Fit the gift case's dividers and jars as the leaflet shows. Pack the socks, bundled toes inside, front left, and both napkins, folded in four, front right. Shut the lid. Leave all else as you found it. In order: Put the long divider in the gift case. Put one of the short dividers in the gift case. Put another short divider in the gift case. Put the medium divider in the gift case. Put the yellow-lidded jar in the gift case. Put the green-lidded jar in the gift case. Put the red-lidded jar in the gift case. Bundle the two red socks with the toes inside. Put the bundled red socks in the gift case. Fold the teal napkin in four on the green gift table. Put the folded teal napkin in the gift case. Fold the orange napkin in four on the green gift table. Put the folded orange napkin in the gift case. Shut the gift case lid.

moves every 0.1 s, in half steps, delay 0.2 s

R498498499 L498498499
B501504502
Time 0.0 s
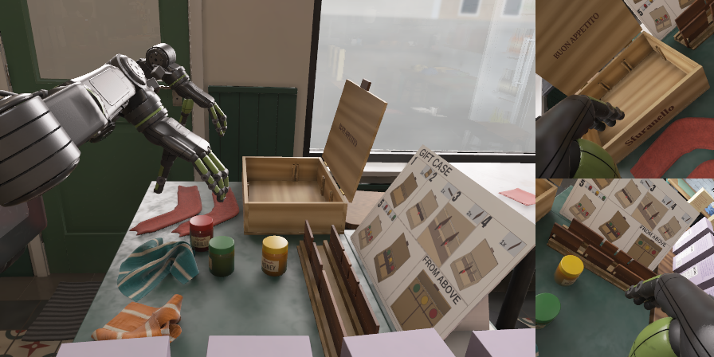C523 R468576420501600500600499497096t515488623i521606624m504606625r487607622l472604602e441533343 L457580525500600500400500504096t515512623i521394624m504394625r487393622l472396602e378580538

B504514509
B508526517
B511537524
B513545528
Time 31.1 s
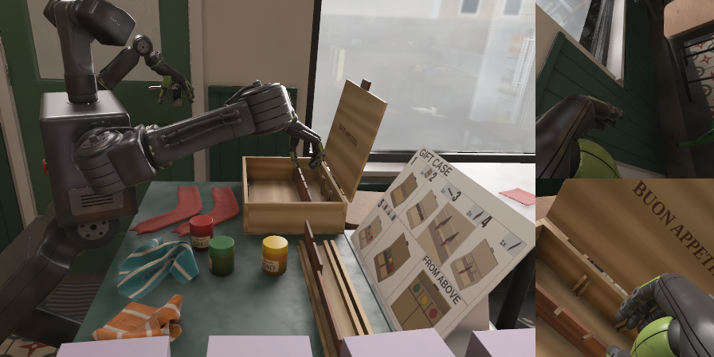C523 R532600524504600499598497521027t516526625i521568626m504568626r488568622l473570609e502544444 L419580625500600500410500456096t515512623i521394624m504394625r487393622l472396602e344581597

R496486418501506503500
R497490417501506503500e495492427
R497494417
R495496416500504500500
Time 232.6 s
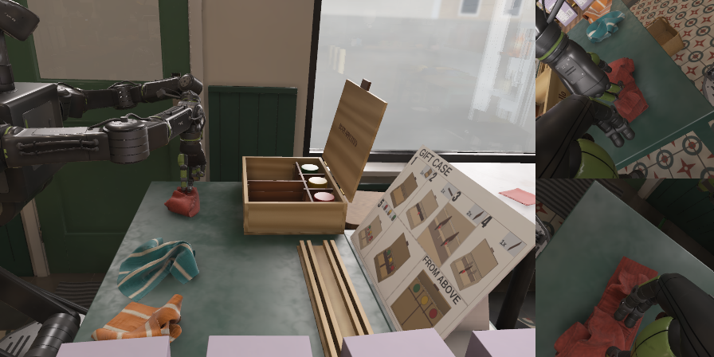C523 R444623529500582443499557582028t515525625i524568625m507568625r490540566l479539560e425569464 L437611577500600500487500599034t515477624i524428626m506428625r490460566l479461560e369578627

R497480498513504499500
R499482494514506500500
R499484490513506499500
R499486490512504500500
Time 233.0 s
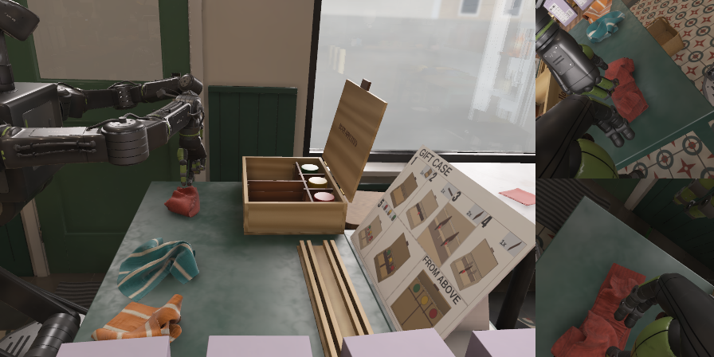C523 R444619530499588452503548588028t515525625i524568625m507568625r490540566l479539560e426568459 L437611578500600500487500599034t515477624i524428626m506428625r490460566l479461560e369578627

R499486490512504500500
R498486489513504499500
R499486487513506499500
R499488487513506499500
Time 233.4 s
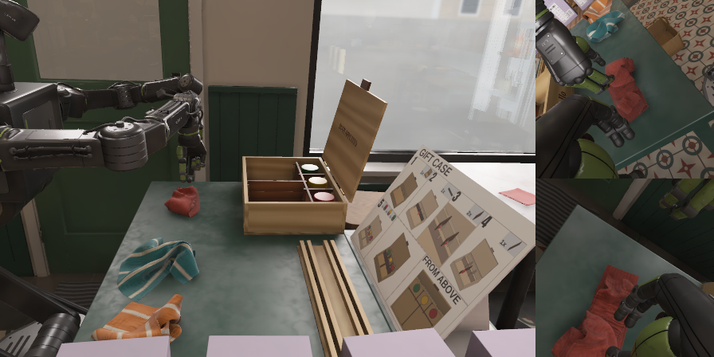C523 R444616528498592460506540592028t515525625i524568625m507568625r490540566l479539560e427569453 L437611578500600500487500599034t515477624i524428626m506428625r490460566l479461560e369578627

R499490487513504499500
R498494484513504499500e500502467
R498496482513506499500
R496496481513506499500
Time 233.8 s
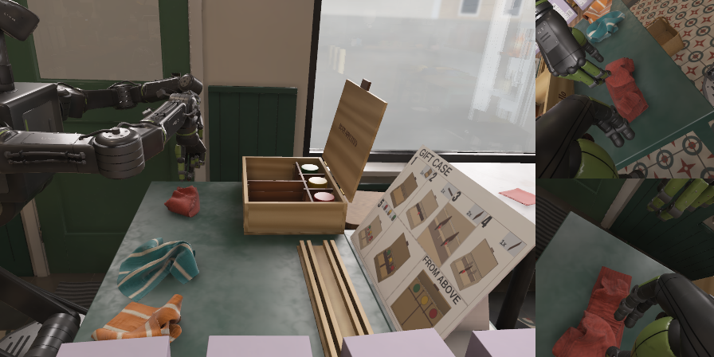C523 R444614526497595470510531595028t515525625i524568625m507568625r490540566l479539560e428570445 L437611578500600500487500599034t515477624i524428626m506428625r490460566l479461560e369578627

R496498481513506499500
R497498479511506498500
R497498479511506498500
R495500478511506498500
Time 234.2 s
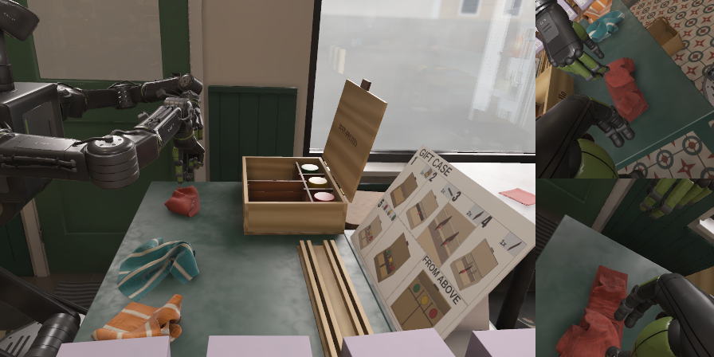C523 R444614522497598479514521597028t515525625i524568625m507568625r490540566l479539560e427571436 L437611577500600500487500599034t515477624i524428626m506428625r490460566l479461560e369578627

R495500478513504499500
R497498479514504497500
R497500479511506498500
R494500480511506498500
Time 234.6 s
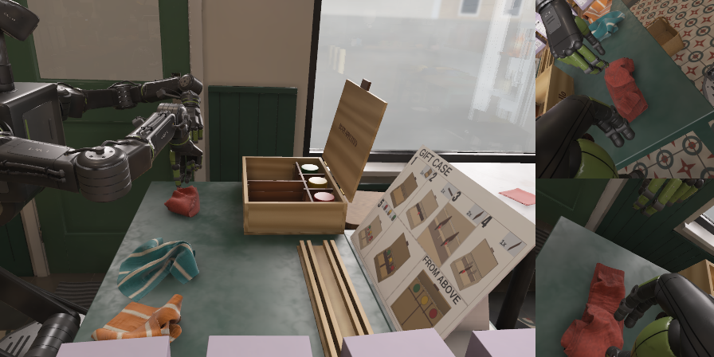C523 R443614518498599488518512598028t515525625i524568625m507568625r490540566l479539560e426574428 L437611578500600500487500599034t515477624i524428626m506428625r490460566l479461560e369578627

R496500481511506498500
R497500479513506499500
R497498479514506497500
R495498478511504498500
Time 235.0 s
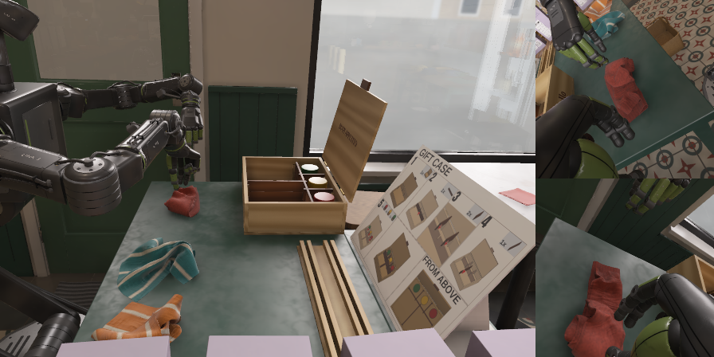C523 R443615515500600497523503597028t515525625i524568625m507568625r490540566l479539560e423577420 L436611578500600500487500599034t515477624i524428626m506428625r490460566l479461560e369578627

R495500482508504498500
R496500488508504498500
R498500492
R499498494
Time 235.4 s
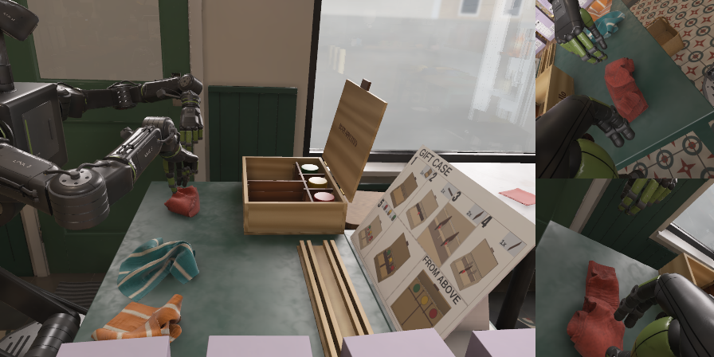C523 R442615511502600505527495596028t515525625i524568625m507568625r490540566l479539560e420580412 L436611577500600500487500599034t515477624i524428626m506428625r490460566l479461560e369578627

hold
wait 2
R499502497t500497500i500503500m500503500 L498496499
R499508494 L498496503
R498516492501502498500t500498500 L499498509
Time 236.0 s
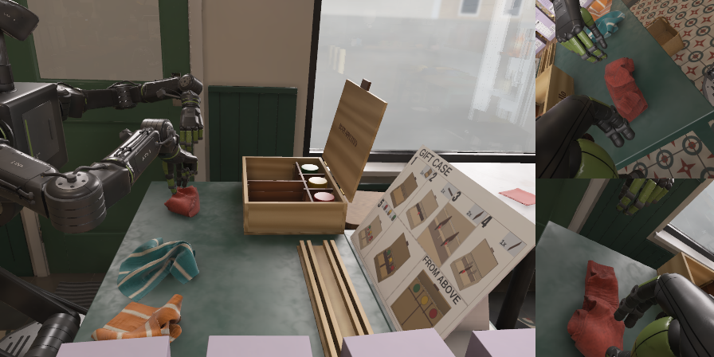C523 R442615511502600506527493596028t515525625i524568625m507568625r490540566l479539560e419581410 L437611578500600500487500599034t515477624i524428626m506428625r490460566l479461560e369578627

R499524490503504499500 L497498512
R500530488502504501500 L496498517
R500530488500504500500e492512490 L496498517
R502532487501504498500e492508487 L498498518
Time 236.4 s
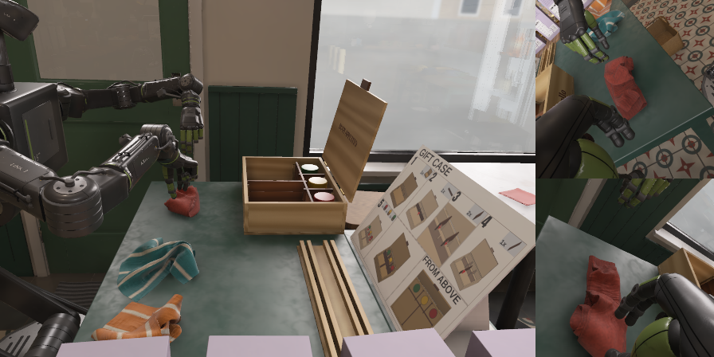C523 R443619509502600507529492596034t515522625i524571625m507571625r490540566l479539560e418583409 L436611580500600500487500599034t515477624i524428626m506428625r490460566l479461560e368578627

R502532487501504498500e490514486 L497496519
R499530487500504500500e490518489 L496496517
R499524490502504501500e493512493 L497496512
R501518491e494510494 L496498509
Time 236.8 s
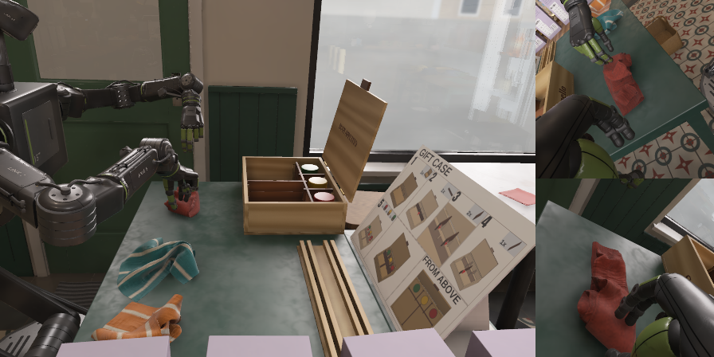C523 R443626507503600508531492595034t515522625i524571625m507571625r490540566l479539560e416586406 L436611584500600500487500599034t515477624i524428626m506428625r490460566l479461560e367578628

R502512494501502498500 L498498506
hold
hold
hold
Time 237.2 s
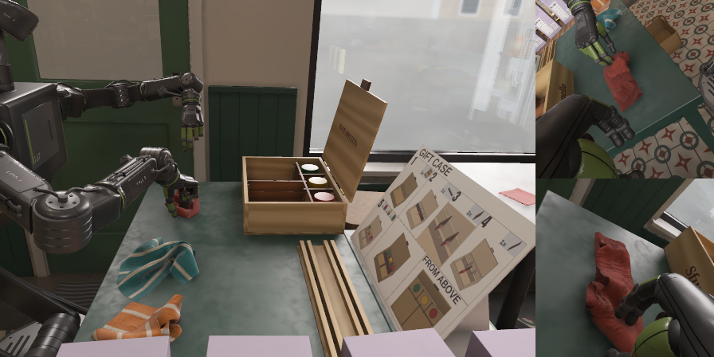C523 R444630506502600508533491594034t515522625i524571625m507571625r490540566l479539560e415588405 L436611587500600500487500599034t515477624i524428626m506428625r490460566l479461560e366578628

hold
hold
R498502496
Rm499500500
R499502497
R499504497
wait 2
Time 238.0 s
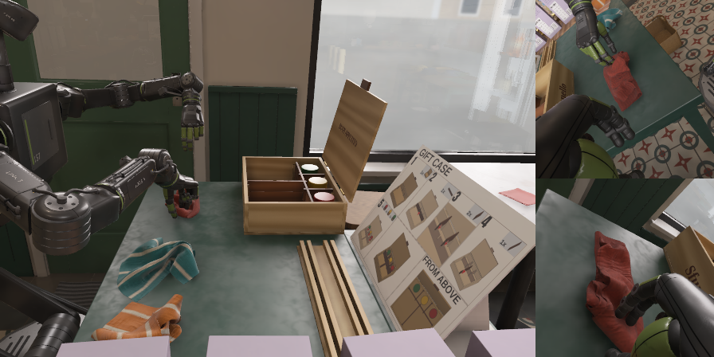C523 R444631506503600509534491594034t515522625i524572625m506571625r490540566l479539560e415588405 L436611587500600500487500599034t515477624i524428626m506428625r490460566l479461560e366578628

hold
Rm501500500
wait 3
R498504499t500506500i500495500m500495500
R500502500
R501502503t500505500i500495500m500495500
Rt500505500i500494500m500495500
R500504500t500504500i500495500m500495500
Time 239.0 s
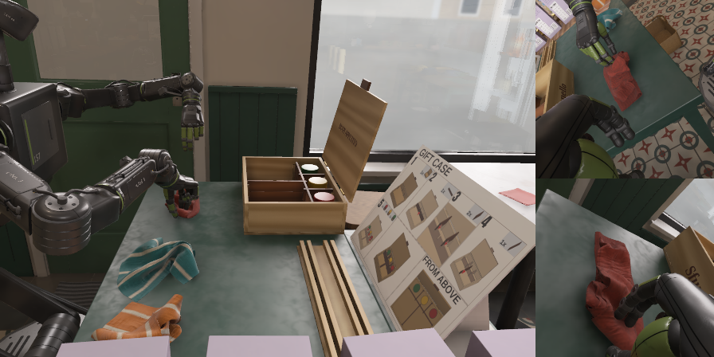C523 R444631506503600509534490594027t515527625i524569625m507568625r490540566l479539560e415589405 L436611587500600500487500599034t515477624i524428626m506428625r490460566l479461560e366578628

R499504502t500504500i499494500m500494500
R499502502t500505500i499494500m500494500
R500502500t500505500i500494500m500494500
R500504500t500505500i500493500m500494500
